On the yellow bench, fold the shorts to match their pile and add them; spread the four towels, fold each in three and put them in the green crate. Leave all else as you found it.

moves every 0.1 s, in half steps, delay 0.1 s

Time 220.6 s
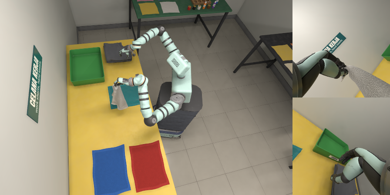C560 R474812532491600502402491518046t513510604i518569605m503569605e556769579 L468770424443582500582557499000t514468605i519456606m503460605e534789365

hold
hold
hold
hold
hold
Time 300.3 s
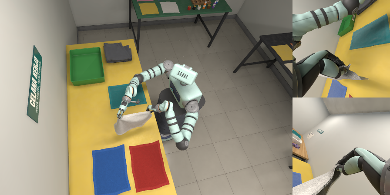C560 R479784365470568433473426438000t513536604i518541605m503540605e510811469 L536817392487598487591506459000t516466604i518454605m504461603e594803328

R506540477492482503500 L536478463506518489500i498529482
R504544477492484503500 L534478460506516489500t504460472
R504542477492484501500 L533478458505516491500
R507544479492484501500 L531480458505516491500
R509546478492484503500 L529480455507514491500
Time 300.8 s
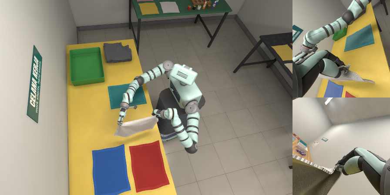C560 R480796357481562424484422440000t513536604i518541605m503540605e511817468 L547811381494600494583502445000t516466604i518453605m504461602e610805323

R507546479492486503500 L527482455505514491500e532508497
R505538483494488501500 L520486464503512493500e520506499
R505526491496490501500 L514490477503508495500
R504512497 L509492490
L502494500498502498500
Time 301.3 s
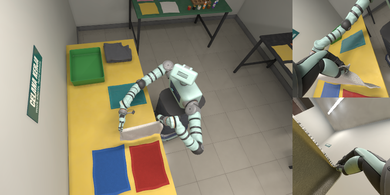C560 R481808351490558419492418443000t513536604i518541605m503540605e516822463 L553808370500600500576500435000t516466604i518453605m504461602e620805322

hold
L503498504500500500500
L503498504
hold
R505496505
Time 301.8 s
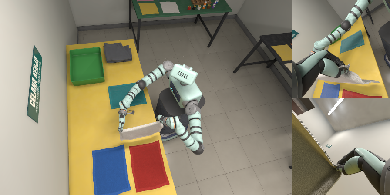C560 R481808350490558419492418443000t513536604i518541605m503540605e516823462 L553807370500600500576500435000t516466604i518453605m504461602e620805322

hold
hold
hold
hold
hold
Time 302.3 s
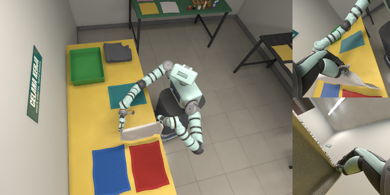C560 R481808350490558419492418443000t513536604i518541605m503540605e516823462 L553807370500600500576500435000t516466604i518453605m504461602e620805322

hold
hold
hold
hold
hold
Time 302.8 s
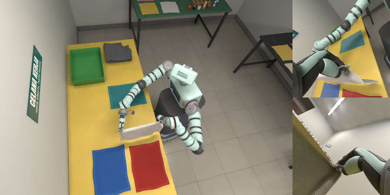C560 R481808350490558419492418443000t513536604i518541605m503540605e516823462 L553807370500600500576500435000t516466604i518453605m504461602e620805322

hold
hold
hold
hold
hold
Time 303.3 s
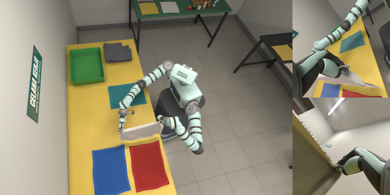C560 R481808350490558419492418443000t513536604i518541605m503540605e516823462 L553807370500600500576500435000t516466604i518453605m504461602e620805322

hold
hold
hold
hold
hold
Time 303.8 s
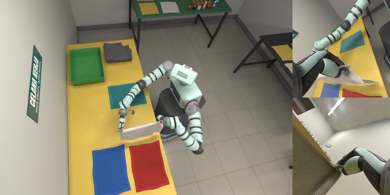C560 R481808350490558419492418443000t513536604i518541605m503540605e516823462 L553807370500600500576500435000t516466604i518453605m504461602e620805322

hold
hold
hold
hold
hold
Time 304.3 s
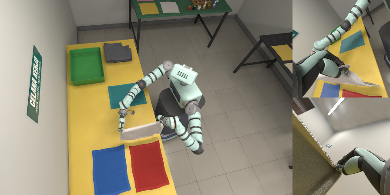C560 R481808350490558419492418443000t513536604i518541605m503540605e516823462 L553807370500600500576500435000t516466604i518453605m504461602e620805322

hold
hold
hold
hold
hold
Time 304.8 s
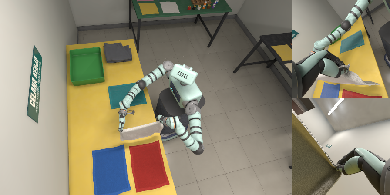C560 R481808350490558419492418443000t513536604i518541605m503540605e516823462 L553807370500600500576500435000t516466604i518453605m504461602e620805322

hold
hold
R503506506502500502500 L501508504
R501518508506500501500 L501524506
R500532514508498501500 L500538510
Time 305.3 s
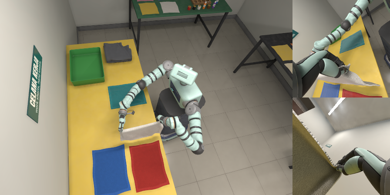C560 R481809350490558419493419442000t513536604i518541605m503540605e516823463 L553808370500600500576500435000t516466604i518453605m504461602e620806322

R499544518510498500500 L499546516
R496546525512500498500 L496548523498500498500e490538500
R495542531512500498500 L494546527e480536503
R492538538512498500500 L492540536498500498500e474530504
R491534544512500500500 L491534544498500498500
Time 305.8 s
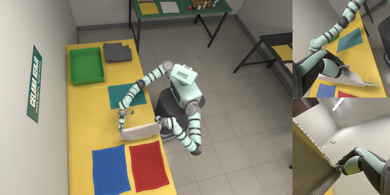C560 R480822355491566426492425434000t513536604i518541605m503540605e514828468 L552822374501600499576499435000t516466604i518454605m504461602e619814323

R492530546510500498500 L492532548498500498500
R492530546508500499500 L490530546498500498500
R490530546508500499500 L490530546
R490530546510498498500 L490532548498500498500
R492530546510498498500 L492532546e456528514
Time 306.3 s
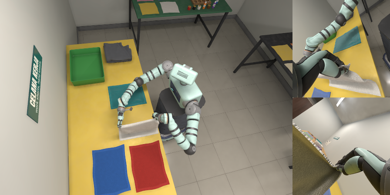C560 R476832367491573432491431428000t513536604i519541605m503540605e511833478 L548832386503600497576496435000t516466604i518454605m504461602e609819324

R490530546510500498500e490508534 L492532546m500508495e456532518
R489532544510500500500 L489532544498500498500e455530520
R491532542512500500500 L491532544
R491534542514500498500 L491536544498500498500
R491534542512500498500 L491536544498500498500
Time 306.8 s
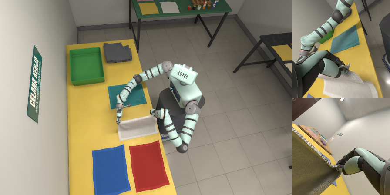C560 R473842379492579440491439421000t513536604i519541605m503540605e508837488 L545842398505600495576493435000t516466604i518454605m504462602e597826329

R491534542512500498500 L491534544500500498500
R491534542512500498500 L491534542500500498500
R491532540512500498500 L491536542498500498500
R491534540512500500500 L491536542498500498500
R491534540512500500500 L493534542498500498500e469536536
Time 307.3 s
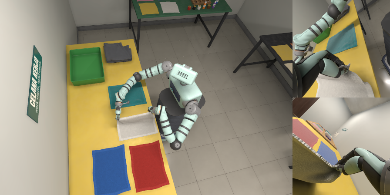C560 R470853391494586449490448415000t513537604i519541605m503540605e508839496 L542853410507600494575490435000t516466604i518454605m504462602e587833336

R491534540512500498500 L491534542498500498500
R491534542512500498500 L491536542498500498500
R491532542512500498500 L491536542498500498500
R491532540512500500500 L491534544498500498500
R491534540512500500500 L491534544498500498500
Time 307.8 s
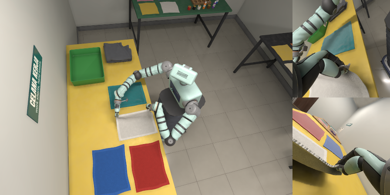C560 R466863402495591458489458410000t513537604i519542605m503540605e508841503 L539864421510599491575487435000t516466604i518454605m504462602e579842346

R491534540512500498500 L491534542500500498500
R491534542512500498500 L491534542500500498500e487532541
R491534542512500498500 L493534542498500498500e487532543
R493532540512500500500 L493534540498500498500
R493524532510500500500 L493528532498500498500
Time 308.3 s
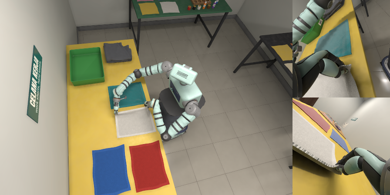C560 R463874414496595469489468406000t513537604i519542605m503540605e508843509 L536874433512599489575484435000t516466604i518454605m504462602e573849357

R495516521508500499500 L496518523
R500508510 L498506512
hold
R502496500 L504498499
hold
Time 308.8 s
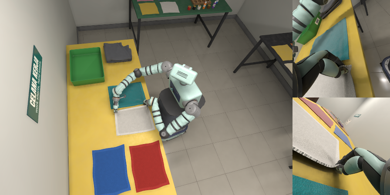C560 R462879419497596474489474404000t513537604i519542605m503540605e509843511 L534879438513598488574482436000t516466604i518454605m504462602e571852362

hold
hold
L502496498
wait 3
Rt505534477i496474484m501488492 Lt502464477i498526486m500505497
Rt502514492i498493495m500504498 Lt499484491i499508495m499492501
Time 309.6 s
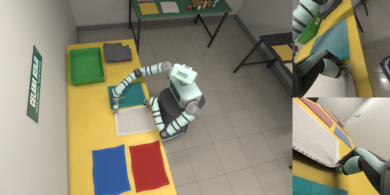C560 R462879419497596474489474404000t513537604i519542605m503540605e509843510 L534879438513598488575483436000t516466604i518454605m504462602e571852362

Rt500485501i500515500m500520501 Lt497512500i500487500m499476503
Rt499474501i500522500m500524501 Lt496523500i500479500m500472503
Rt500468501i499525498m501522500 Lt497527501i501478500m500474502
Rt500479500i499517499m501514499 Lt498518500i501487500m500488500
Rt500493500i499507500m500506500 Lt500507500i500496500m500497500
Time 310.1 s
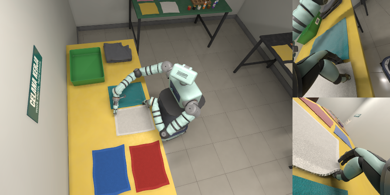C560 R461879419497597474489474404039t513513604i518565605m504564605e509843510 L534879438513598488574482436041t513486604i518433605m503433605e571852362

Ri500500501 Lt500501500
Lt500499500i500501500
Rm500499500
R502496502t500501500 L502496502
hold
R502494502 L502496502500500498500
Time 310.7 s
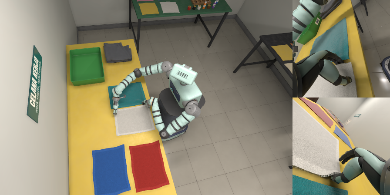C560 R461879419497597474489474404045t513511604i518568606m504568605e509843511 L534879438513598488575483436044t513489604i518432605m503432605e571852362

hold
R504494499 L502496502
R504494499 L502494502
R502494502
R502494502
